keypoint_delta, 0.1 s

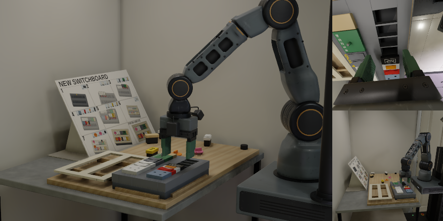R 39 400 1527, 0 100 0, 90 0 -44, 63. Base. Camera 504, 0 18 98, 100 -1 0

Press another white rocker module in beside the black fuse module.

R510497542494500485505500513 B500500500
